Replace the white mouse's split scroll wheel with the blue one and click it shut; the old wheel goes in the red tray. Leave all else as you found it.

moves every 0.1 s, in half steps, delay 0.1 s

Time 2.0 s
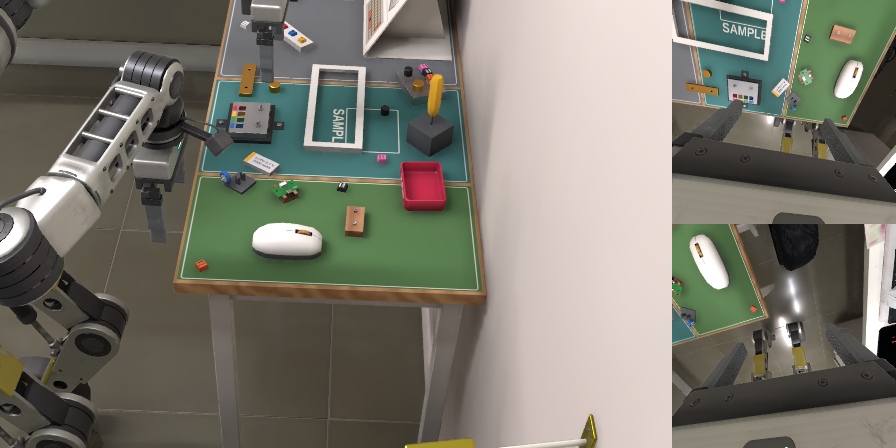C544 R444730493500600500490500400110e414687428 L476724577500600500491500400110e424680625

hold
B505500500
B517500500
B529500500
B533500500
B525500500
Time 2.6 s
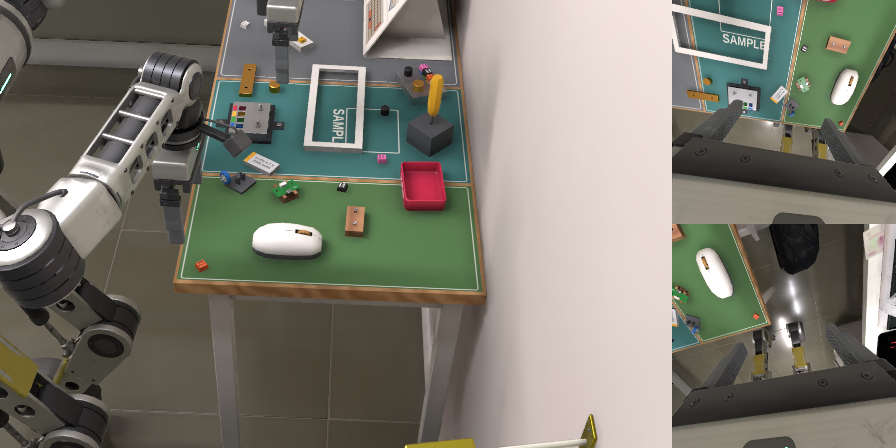C544 R454730492500600500490500400110e424687427 L486725576500600500491500400110e434680624

hold
hold
hold
hold
hold
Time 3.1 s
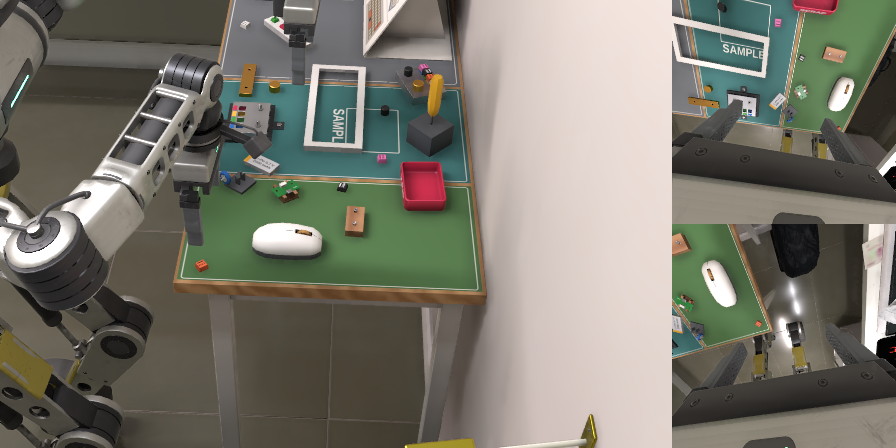C544 R456730492500600500491500400110e427687427 L489724575500600500491500400110e437680624

hold
R496506507500500496466 L499508490500500500460
R492518516499500490500 L503520476500500500460
R487534532499500483500 L504538455500500500460
R481546545499498476500 L504552437500498500460
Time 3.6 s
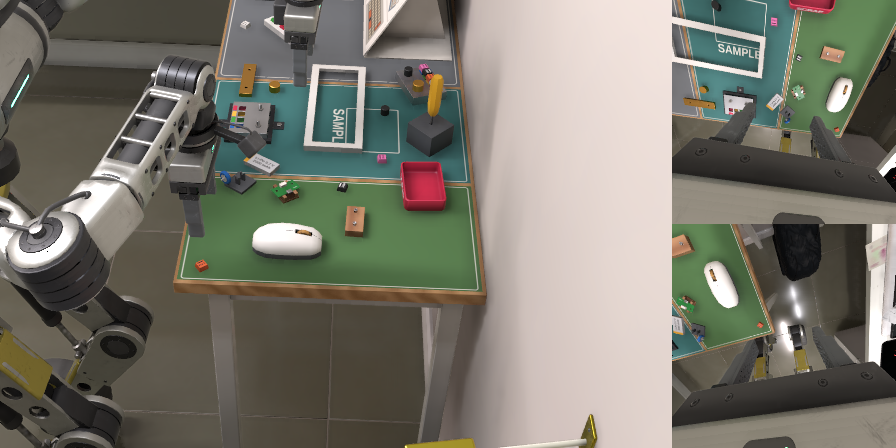C544 R455733495507600500490500400076e428687428 L489729570500600500491500400068e439681622

R478556557497498470500 L504564422500498500460
R482562562497498467500 L505568416500498500461
R495562561498498466500 L507570417
R509560557498498466500 L507572417498498499500
R524558555498498466500 L505572416498496499500e530524434
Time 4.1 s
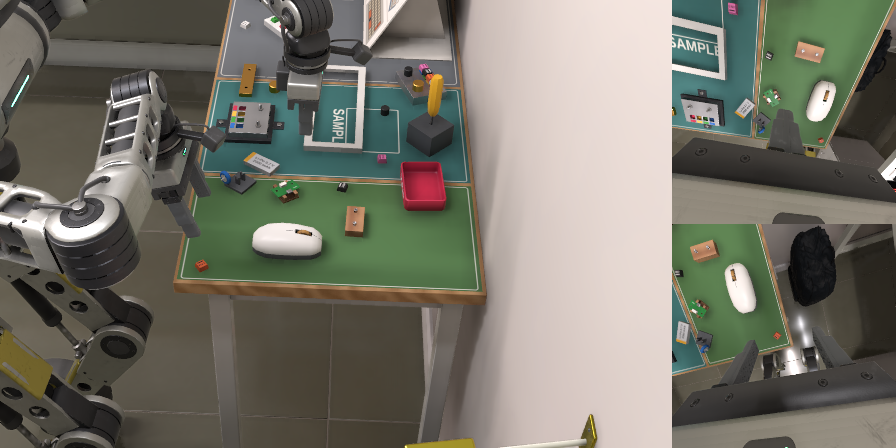C544 R453749511536593497492500400076e436690441 L491747549500600500492500400000e448688607

R539556555499498464500 L505570416
R555554551499498464500 L505564420
R566552548499498464500 L505558428
R567548544497498467500 L504542448500498500500
R559542537497498470500 L501526468
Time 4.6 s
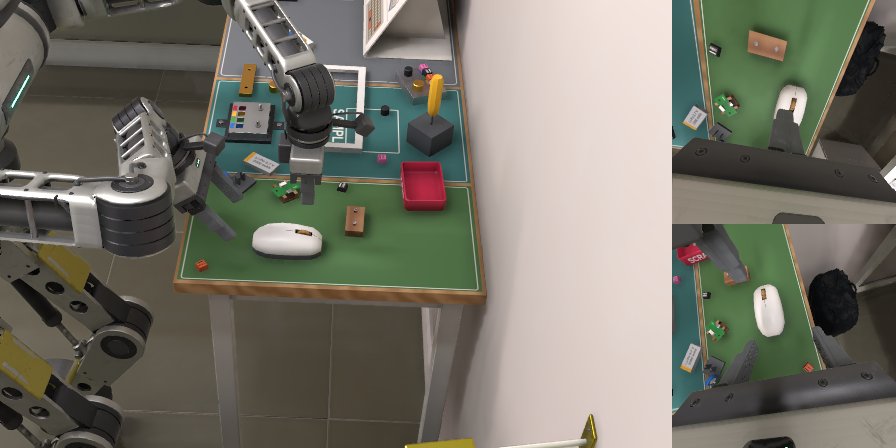C544 R467764524563577496494500400076e443699459 L492763529500600500494500400000e454695589

R544528528499500478500 L501512487
R528516515499500487500 L500504496
R515508507499500494500
hold
hold
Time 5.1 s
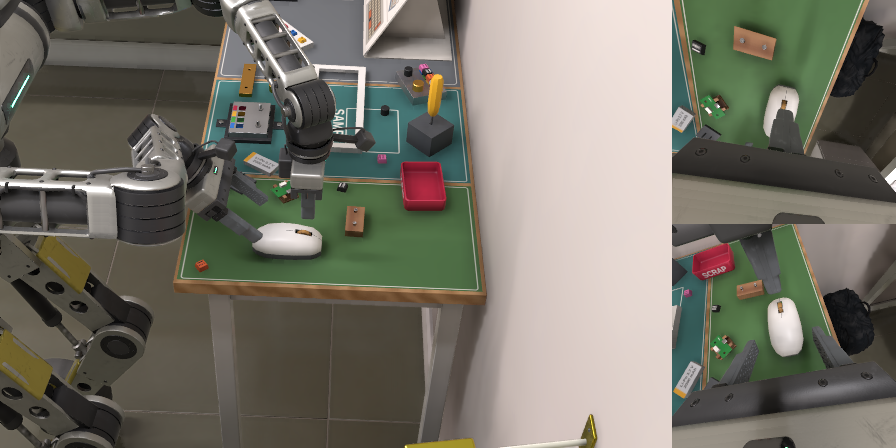C544 R473768529572570496494500400076e444702465 L492764527500600500495500400000e454696587

R501498498
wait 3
R508504498
R520510498
R537520497501500498500
R549528497
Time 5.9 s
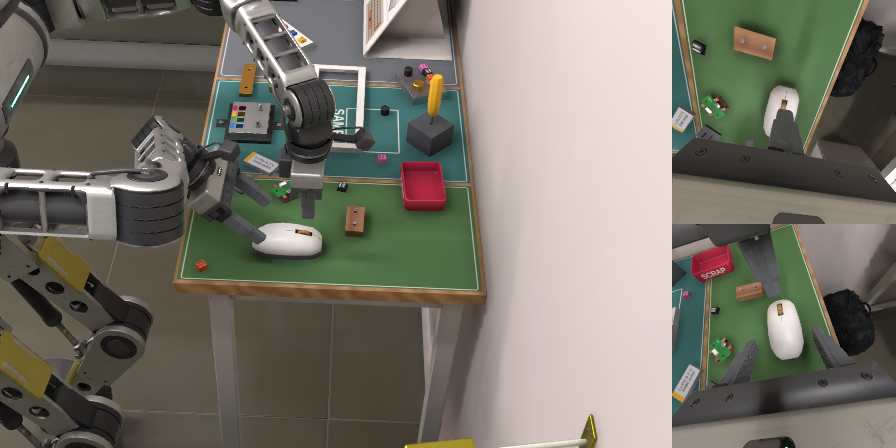C544 R476770528572570496494500400076e444703465 L492764528500600500495500400000e454696588

R554532496
R552532497
R539524498
R524516499 L500502500
L500512500
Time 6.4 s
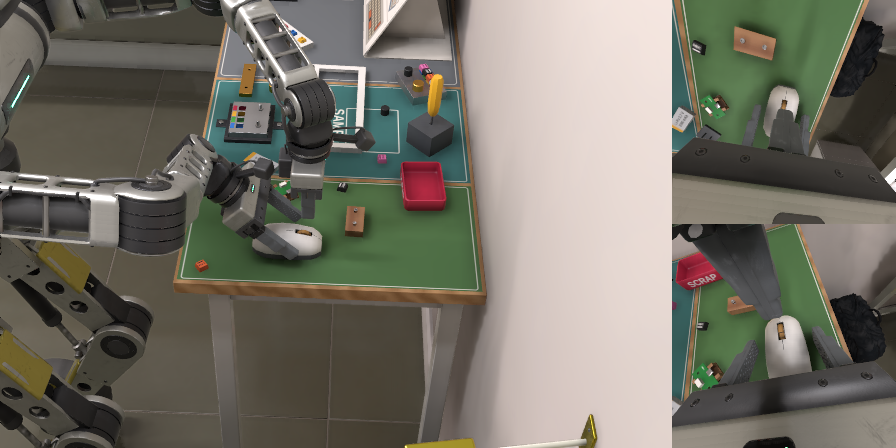C544 R489777528572569496494500400076e444707465 L492764528500600500495500400000e454696588

R503502499502500501460 L500524500
R500500500500500500460 L500534500
R500500500500500500460 L500538500
R500500500500500500490 L498536499
R500500500500500500490 L501530498
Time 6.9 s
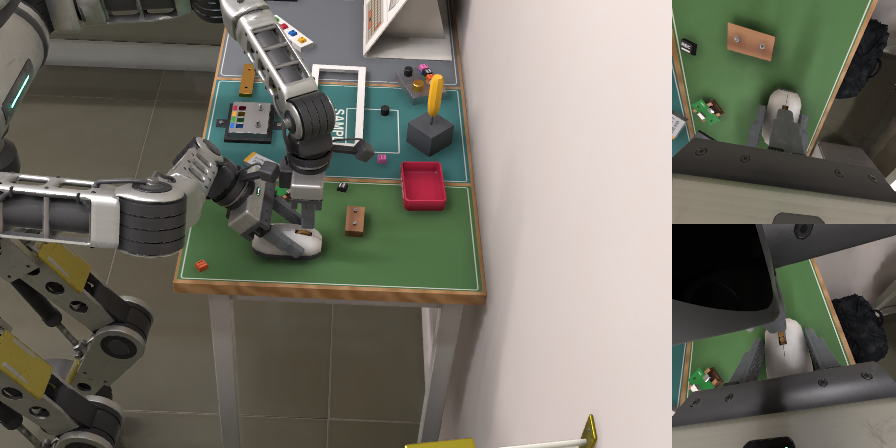C544 R489778528572569496495500400057e444708465 L492772528500600500495500400000e454701587

R500500500500500500490 L500526500
R500498500 L497532501500500500500
R500494500
R500488500499500497500
R502482501 L494532501
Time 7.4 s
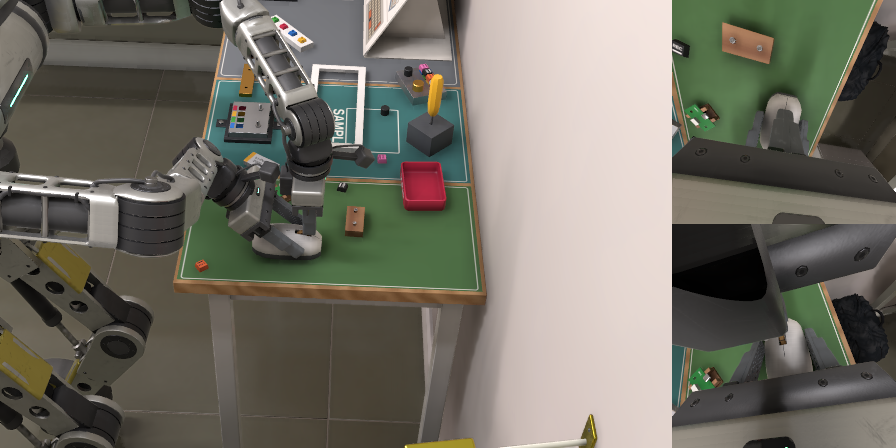C544 R489777527572569496495500400057e444707465 L492773527501600499495499400000e454701587

R500486500499500497500
R504490500
hold
R502492501
hold
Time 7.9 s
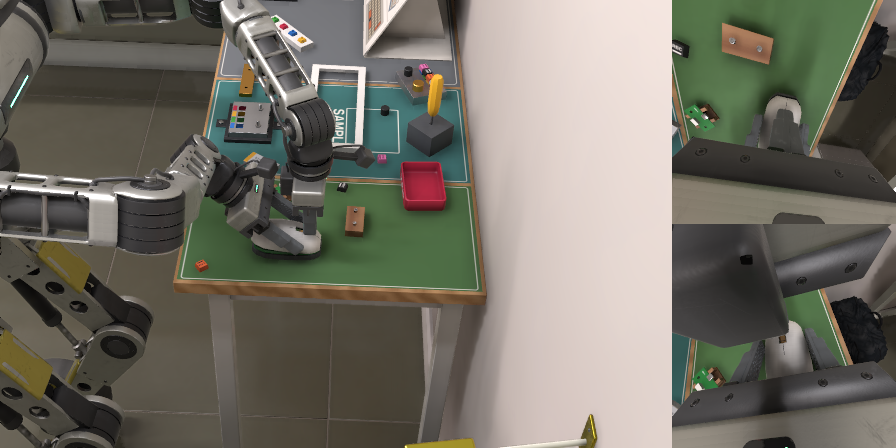C544 R489776527573568496495500400057e444707465 L493773527501600499495499400000e454701587

hold
hold
hold
hold
hold
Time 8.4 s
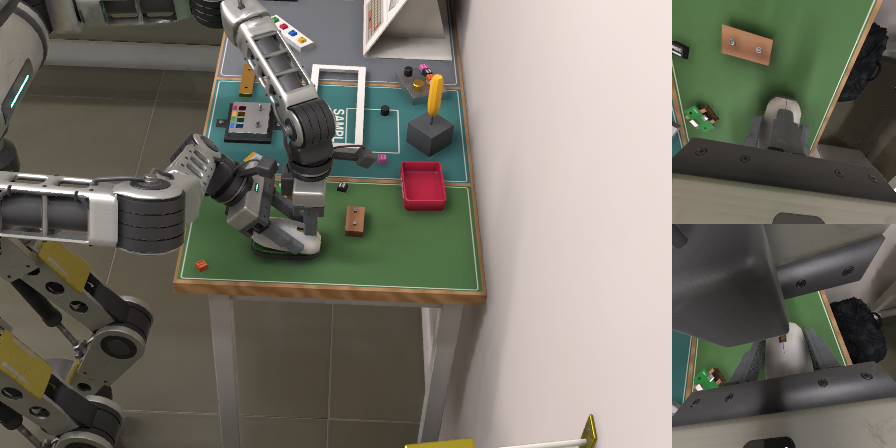C544 R489775527573568496494500400057e444706465 L493773527501600499495499400000e455701587

R500500500 L493502500
L496472500500500500500
R501490498502500501500 L496440500
R492480497501500503500 L494426501500500500525
R482466496500500504500 L490446501
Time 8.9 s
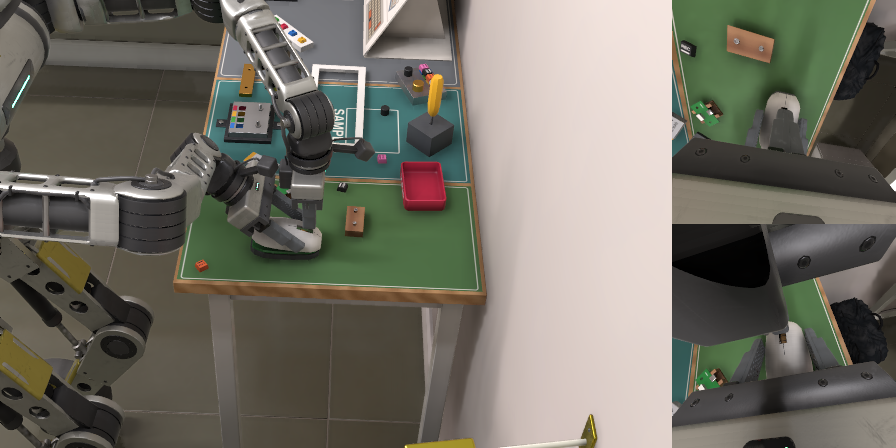C544 R489773528573568497495501400057e444705464 L492765527501600499495499400000e454696588

R466458493 L486474500
R436468486 L490492501
R411486480 L496498500
R405496478
R414498479
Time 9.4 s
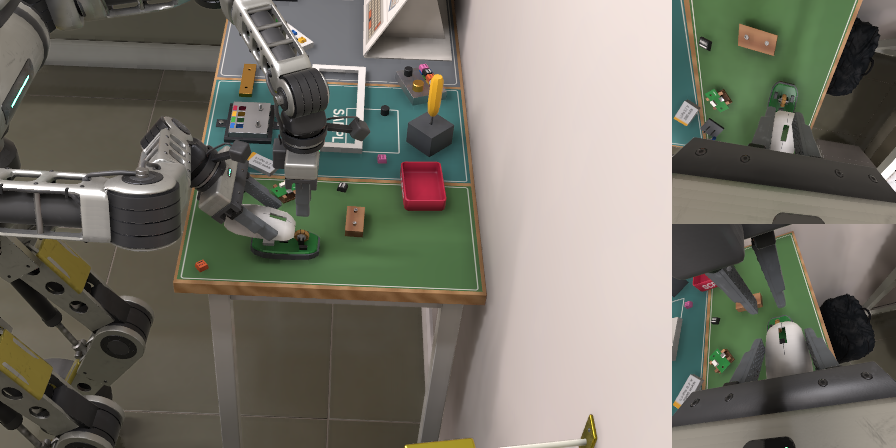C544 R474766524572569497495501400057e443700460 L490760527501600500495500400025e454694589

R435500483
R460502489
R482504496
hold
hold
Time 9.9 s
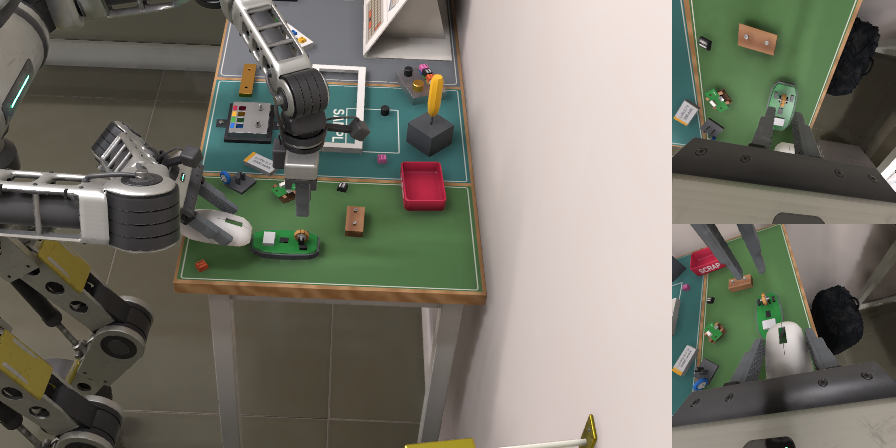C544 R462766521572569497495501400057e443700460 L490760528501600500495500400025e454694589

R500500500
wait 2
L500514500501500503500
L497530501e501506494
L494548501e503516495
L494556501
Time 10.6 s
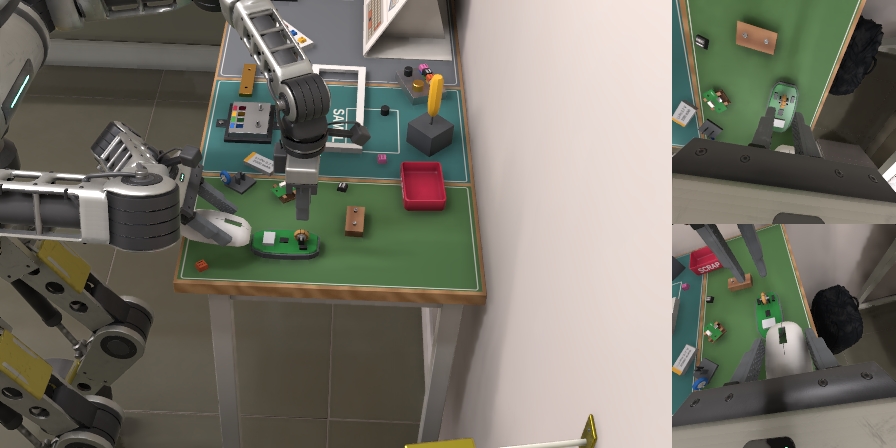C544 R462766521572569496495501400057e443700460 L490764528500600500495500400025e454696589

L496554500
L498540499
L500520500
hold
L500500500
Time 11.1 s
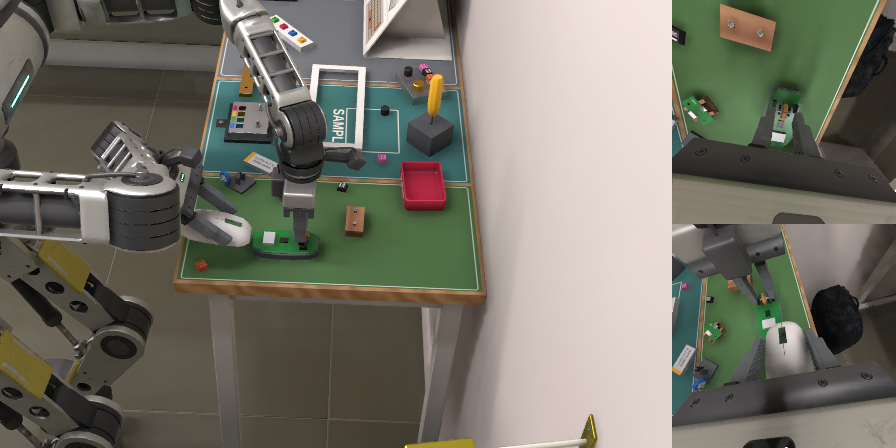C544 R462766521572569496495501400057e443700460 L489774528500600500495500400025e454701588

L500500500500500500482
hold
hold
L500500500500500500497
L500498500
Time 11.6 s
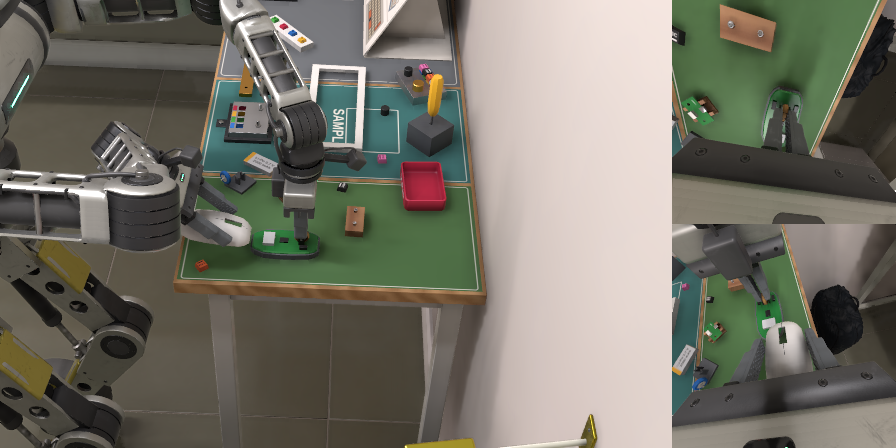C544 R462766521572569496495501400057e443700460 L489774528500600500495500400006e454701588

L500488500
L502472501
L508450505501500498500
L522434514501500494500
L550442533498500485500
